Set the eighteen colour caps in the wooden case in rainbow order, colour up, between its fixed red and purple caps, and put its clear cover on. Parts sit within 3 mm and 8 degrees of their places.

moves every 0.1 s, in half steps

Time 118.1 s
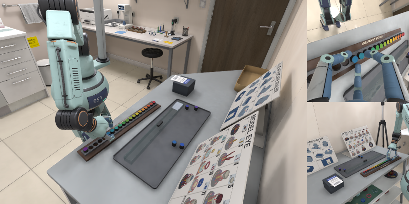C536 R455639384522580556595470505037t500474647i523513647m477513647e433517397

R504472500498500498500
R518458499494494496500m501500500
R540450496488484493500
R558460493481476491500
R566480492479474491500
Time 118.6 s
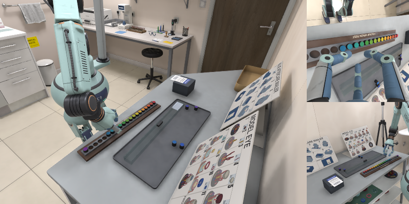C536 R465629383520585549592466521036t500474646i523513647m477513647e436509404

R570494492479472491500
R568500492479472491500
R568500490479472491500
R568498490479472491500
R568500492480472493500
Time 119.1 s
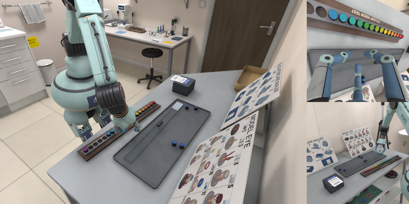C536 R484629380514592537579467551036t500474646i523513647m478513647e445509410

R570500492478470495500
R570500492480470495500
R570500490480470495500
R568500490480470497500
R568500492482468497500
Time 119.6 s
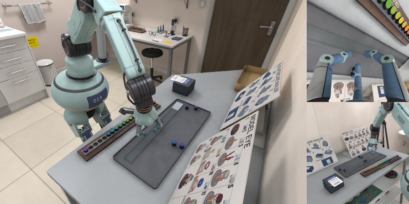C536 R501629377509597524562476575036t500474646i523513647m478513647e455511415

R568500492482468499500
R568500492482468501500
R568500492482468501500
R568502492482468501500
R568512490484470501500
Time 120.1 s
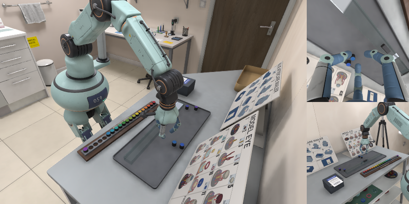C536 R521629375503600508532492594036t500474646i523513647m478513647e465518418

R568528490484470503500
R554540493486474503500
R530544496492486502500
R512534499496494500500
R502518500
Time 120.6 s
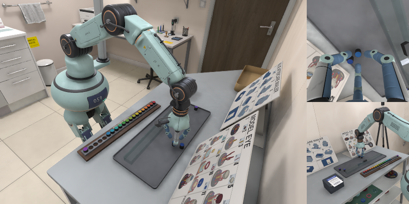C536 R531639373500600500517500599036t500474646i523513647m478513647e474529419

R500504500
hold
hold
R498518500t500505500i495497500m504497500
R496532500
R498526500i495497500m504497500
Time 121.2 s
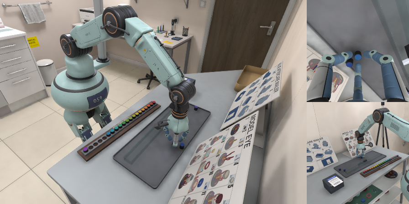C536 R531642373500600500517500599030t500477646i520511647m480512647e475531418

R498510500t500505500i495497500m505497500
Rt500505500i495497500m505497500
Ri495497500m505497500
Rt500505500i495497500m505497500
R500498500t500505500m505497499
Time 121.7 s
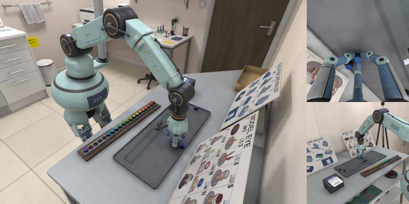C536 R530644373500600500517500599017t500483647i514508647m485508647e475532418

R500482500t500503499i495497498m505497498
R496462500t500507496i489493493m511494494
R476438503500504500500t500511493i483490488m516491489
R452430505500510500500t500512493i483490489m517490489
R424450504500516500500i483492490m516491490
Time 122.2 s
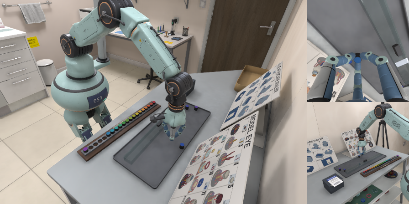C536 R525632374500600500521500598014t500484646i513506646m487507646e470521420

R400478507500520502500i484492491
R394494508502520502500
R392498508502520500500
R392500508500520500500
R392500508500520502500
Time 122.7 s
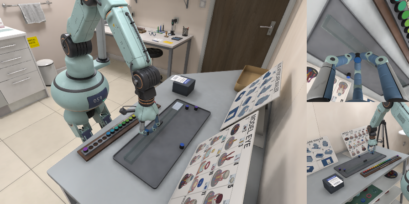C536 R497629376501600500539500592014t500485646i513507646m487507646e455505422

R392500508500520502500
R392500508500520502500
R394500508500520502500
R394500508500522502500
R396508508500520502500
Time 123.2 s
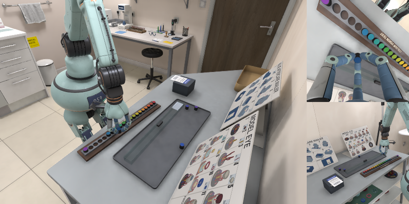C536 R470629378501600500554500584014t500485646i513507646m487507646e441496423

R404516507500518502500
R434528506500512502500
R468536502500506500500
R488526501
hold
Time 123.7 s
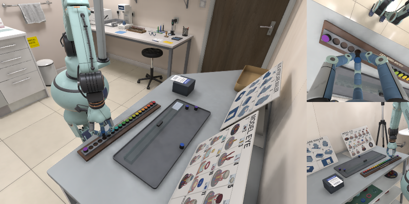C536 R451636379501600500564500577014t500485646i513507646m487507646e437497418

hold
R502510502
R502520502
R500522500
R500518500
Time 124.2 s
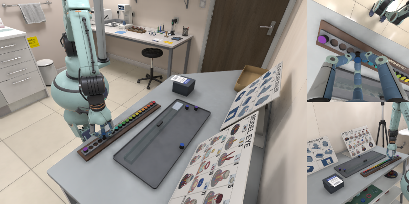C536 R452639379500600500564500577014t500485646i513507646m487507646e438499416

R500514500
R500510500
hold
hold
hold
Rt500506497i491496496m508495496
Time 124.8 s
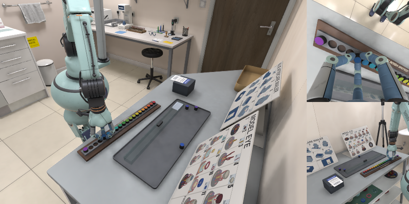C536 R452641379500600500564500577014t500485646i513507646m487507646e439500415

Rt500500501i499500500m501500500
Rt500498500i502501500m498501500
Rt500496500i504502500m497502500
Rt500490499i510506499m492505499
Rt500490500m491505500
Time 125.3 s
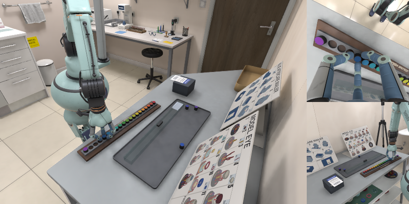C536 R452641379500600500564500577027t500477646i519510646m482510646e439500415

Rt500494500i506504500m494504500
hold
R500490500
R502474500
R518456499
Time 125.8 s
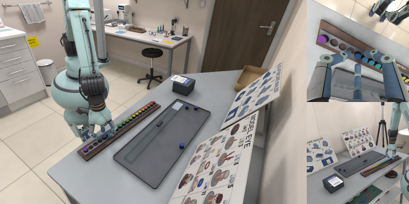C536 R452637379500600500564500577037t500473646i523513647m477513646e438499417

R542442496
R568450492
R590474491
R604492488
R606500488
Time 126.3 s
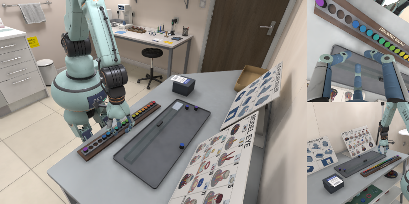C536 R474629377500600500564500577037t500473646i523513647m477513646e444497423

R606500488
R604500488500500500500
R606500488
R604502488
R604502488
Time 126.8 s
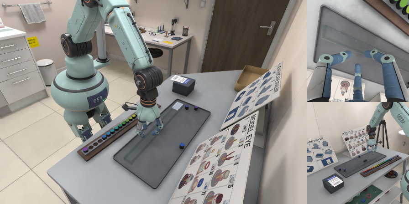C536 R503629374499600500564501577037t500473646i523513647m477513646e457507421

R604500488
R604500488
R606502488
R600512489
R592530489
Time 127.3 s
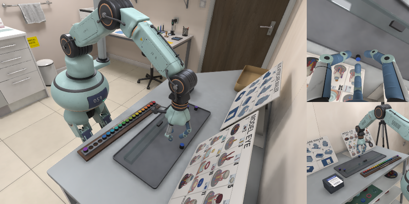C536 R531630371499600500564501577037t500473646i523513647m477513646e471524419

R570542492
R538546496
R514534497
R504516498
hold
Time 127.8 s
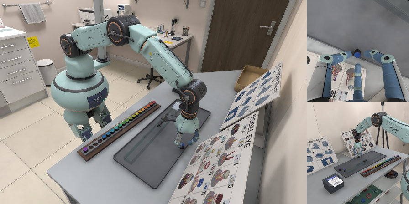C536 R539639370500600500564500577037t500473646i523513647m477513646e477538417

hold
hold
R498516500t500504500i496498500m504498500
R496532500
R496526500i496498500m504498500
R500510498t500504500i496498500m504498500
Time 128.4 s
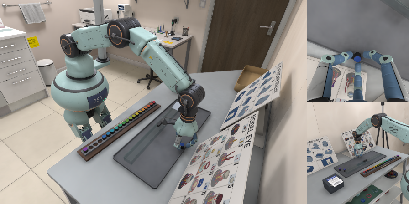C536 R539643370500600500564500577029t500477646i519511647m480511646e478540417

R500502500t500504500i496498500m504498500
Ri496497500m504497500
Rt500504501i496497500m500500499
R498498500t500504500i496497500m500500499
R498482500t500504500i495498500
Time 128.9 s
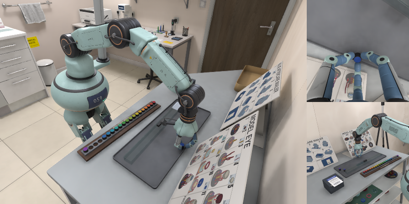C536 R538643370500600500564500577021t500483647i514508647m481510647e478540417

R496462500t500505500i495498500
R478440501t500505500i495498500
R454430502t500505500i495497500
R424446504t500505500i495497500
R400476505t500505500i495497500
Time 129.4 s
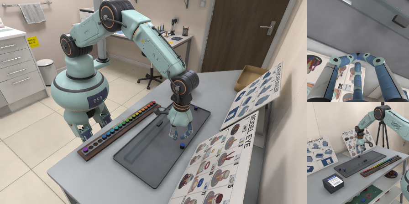C536 R528630370500600499564500577011t500490647i507505647m481510646e471524419

R394494506t500505500
R392498506i499499499
R392498506t500504498i494496496m505497498
R390500506t500503499i498498499m504498500
R392500506
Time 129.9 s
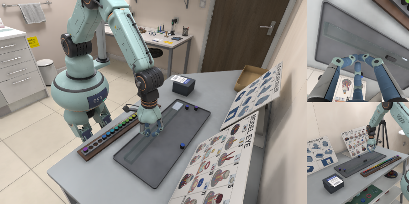C536 R499629372501600499564500577005t500493647i505505647m484509645e456507420

R392500506t500503500m502499501
R394500506i498497499m503498501
R392500506m504498500
R394500508m504498500
R394500508m505497500
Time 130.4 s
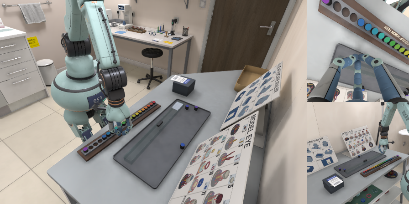C536 R469629374501600499564500577002t500494648i506505648m488507647e442498421

R396508506m505498500
R404518505m505497500
R434530504m505497500
R468534502t500503498i496496498m502499499
R490524501t500505497i494495496m505498497
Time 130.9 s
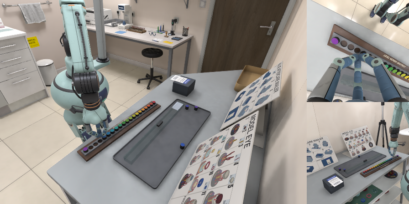C536 R448635375500600500564500577000t500493648i506505648m492504648e435497417

R500508500500500500500m504498497
Rt500506497i493495496m506497497
Rm505497497
R500496498t500505497i494495496
R504482498t500499498i500499497m500500498
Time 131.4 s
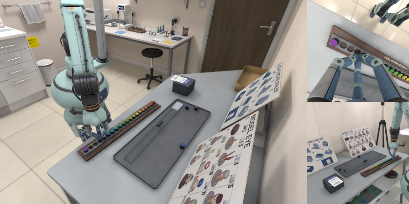C536 R448635375500600500564500577000t500494647i505505648m492504647e435497416

R514470499500498500500t500487500i510505499m492505500
R546468500500492500500t500484499i517509499m486509500
R576474496500486500500t500482500i516509500
R596486495500482500500
R604496494500482500500t500495500i505502500m495502500
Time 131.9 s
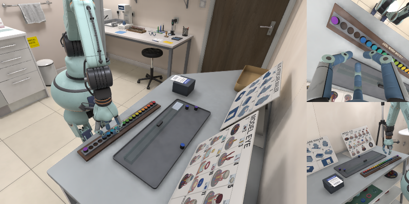C536 R463629374500600499557501582033t500475646i521513646m479512647e440496421

R606500494502482500500m498501500
R606500492500480500500
R606500492500480498500
R604500494500482498500
R604502494500482498500
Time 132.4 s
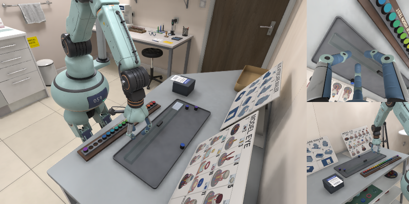C536 R492628372499600500541500591036t500474646i522513646m478513647e453505420

R602502495500482498500
R604500494500482498500
R604500494500482498500
R606500494500480500500
R604504492500480500500
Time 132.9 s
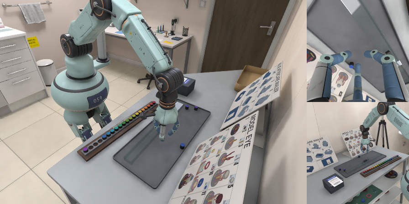C536 R521628371499600500524500597036t500474646i522513646m478513647e467519419

R598520493500482498500
R586536495500486498500
R556544497500490498500
R524542497
R506524498
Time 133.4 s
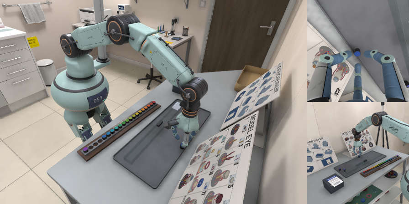C536 R539637370499600500513500599036t500474646i522513646m477513647e477538417

hold
hold
R496516500t500505500i496498500m505497500
R496532500
R498526500i496498500
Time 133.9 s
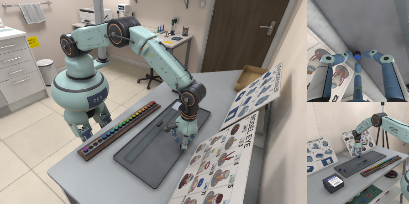C536 R539642370500600500513500599030t500477646i520512646m480511647e478540417

R498510500t500505500i496497500m505497500
R498502500t500505500i496497500m505497500
Ri496497500m505497500
Rt500505500i496498500m505497500
R500498500t500502500i496498500m501499500
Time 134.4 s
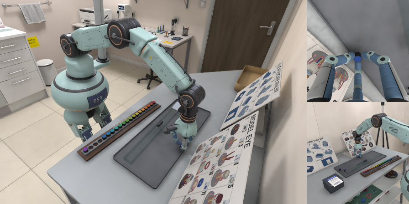C536 R539643370500600500513500599019t500483647i516509646m486508647e478540417

R500482500t500499500i496498500
R496462500t500503498i497498498m505497497
R476440501500504500500t500509496i492495495m512493494
R452430503500510500500t500511495i490494493m514492492
R422450504500514500500t500511496i489494494m514492493
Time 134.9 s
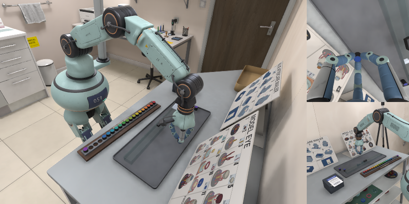C536 R535633370500600500515500599015t500484646i513508646m487508647e473528418

R402480505500518500500
R394494506500518502500t500509496i490494495m512492494
R392498506500518502500t500511495i488493494m513491492
R392500506500520502500t500512494i487492493m515490491
R390500506502520502500t500510495i488493494m513491492
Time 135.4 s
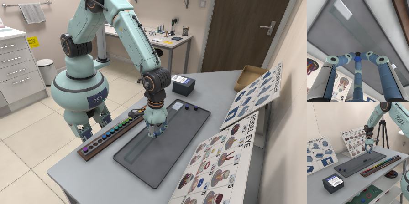C536 R505629371500600499533500594014t500484647i513507646m488508647e459510420

R392500506502520500500t500512494i487492492m515490491
R394500506500520500500t500513493i485492491m516489489
R392500508500520502500t500511495i487493493m514490492
R390498508500518502500t500509496i490494495m511491493
R390498506500518502500
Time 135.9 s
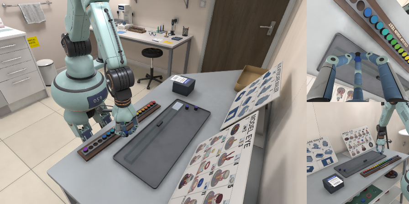C536 R475628373501600500550500587014t500484646i513508646m488508647e445499421

R392502506500520502500t500510495i489494494
R396510506500520502500m512491493
R406518505500516502500t500511494i487493493m514490491
R434530504500512502500t500513494i486492492m515489490
R468536502t500511494i488493493m513490491
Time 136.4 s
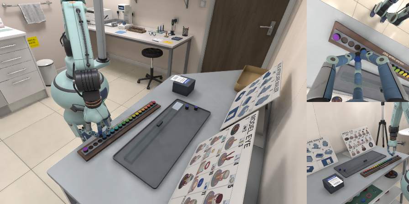C536 R450631375501600500563500578014t500484646i513508646m488508647e434496418

R490524501t500510495i489494494m512491493
R500508500500500500500t500509496i490494495m511491494
hold
hold
R500512500
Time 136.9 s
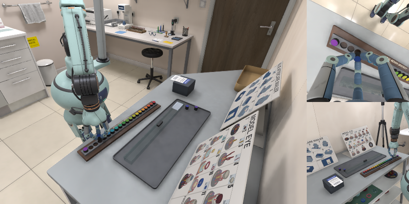C536 R448636375500600500564500577014t500484646i513507646m488507647e435498416

R500522500
R500522500
R500516500
R500514500
R500512500
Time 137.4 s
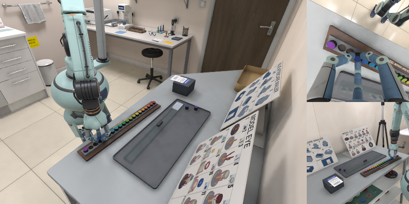C536 R448640375500600500564500577014t500484646i513507646m487507647e436501413

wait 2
R500500500
hold
Rt500508497i493496497m508493495
Rt500503499i497499499m503498499
Rt500499500i501501500m499501500
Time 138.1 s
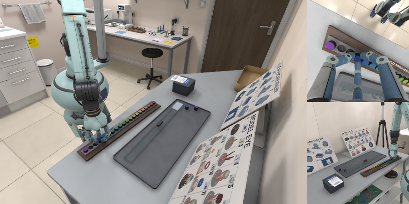C536 R448641375500600500564500577015t500484647i513507646m487507647e436501413

Rt500497500i503502500m497502500
Rt500495500i504502500m496502500
Rt500486499i512507500m486508499
Rt500490499i509506500m488506499
Rt500493500i507504500m492505500
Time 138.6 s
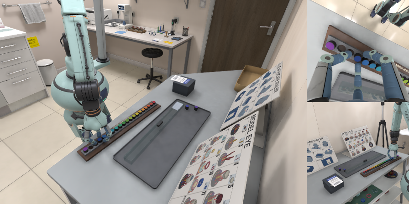C536 R448641375500600500564500577037t500472646i522513646m477513647e436501413

Rt500499500
hold
R500496500
R502482500500502500500
R506464504500504500500
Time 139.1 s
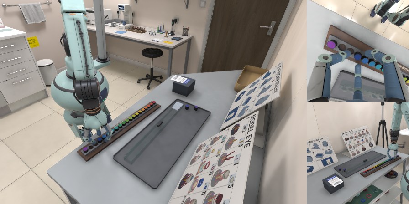C536 R448640375500600500564500577042t500471646i525514646m475515647e436500414

R521448513500514500500
R537442522500524500500
R548460529500532502500
R554482531502536502500
R556494533502536500500
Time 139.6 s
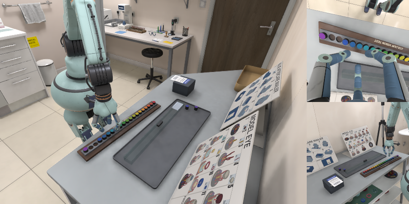C536 R460629382499600500582501557042t500471646i525514646m475515647e438493424

R556498531500536498500
R556500533500538500500
R556500531500536500500
R556500531500536500500
R556500531500536500500
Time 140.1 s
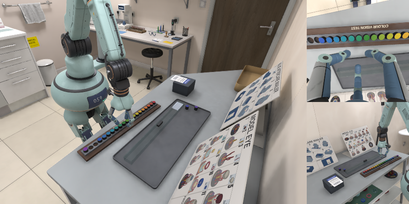C536 R475628391499600499597501526042t500471646i525514646m475515647e445494429

R554500533500536498500
R554500533500538498500
R556500533502538500500
R556502533502536500500
R556502531500536500500
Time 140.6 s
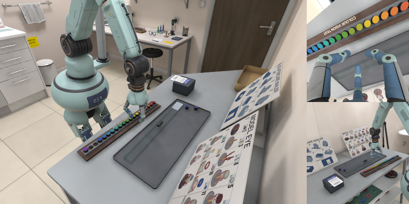C536 R491629400500600500600500491042t500471646i525514646m475515647e452496433

R556500531500536500500
R556500533500536498500
R554500531500536498500
R556500531500536500500
R554500531500536500500
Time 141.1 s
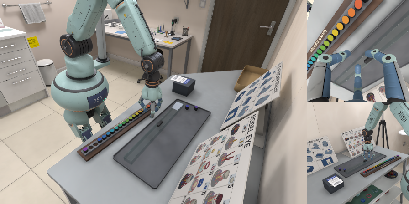C536 R506628408500600500590500457042t500471646i525514646m475515647e459498437

R556500533500538500500
R554500533500536500500
R556500531500536498500
R556500531500536498500
R556500533500536500500
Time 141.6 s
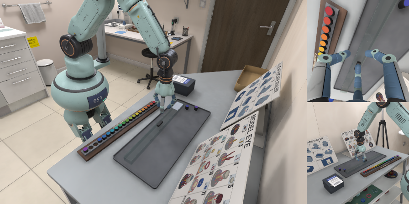C536 R521628417500600500570500429042t500471646i525514646m475515647e466502441

R554500533500536500500
R556500531500536498500
R556500533500536498500
R556500533500538500500
R554502531500536500500
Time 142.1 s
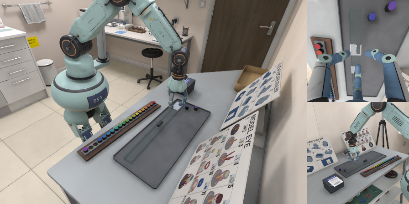C536 R537628426499600500542500409042t500471646i525514646m475515647e474508446

R556500531500536498500
R556500533500536498500
R556502531500536500500
R556506531500536500500
R554518531500536500500
